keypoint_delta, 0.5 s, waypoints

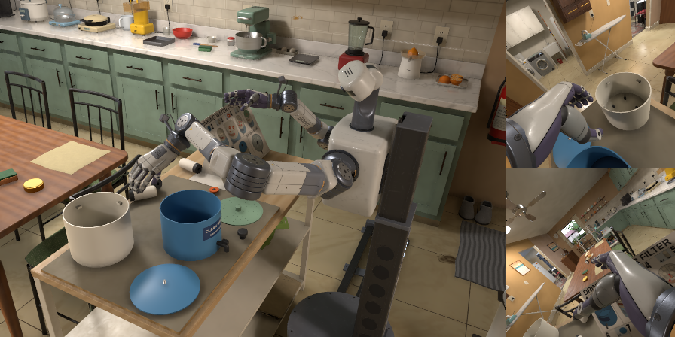R -56 633 1673, -81 14 -57, -59 -14 80, 96, tips 15 -12 123, 21 106 124, 4 106 125, -13 107 122, -28 104 102. L -314 707 1157, -31 95 6, 68 18 71, 59, tips 14 -10 124, 21 -84 125, 4 -84 125, -12 -85 122, -27 -87 109. Base. Camera 1776, 1 49 87, 100 -3 0

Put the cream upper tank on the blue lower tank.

R500500500 L469604570448497404441439474t500500500i500500500m500500500r500500500
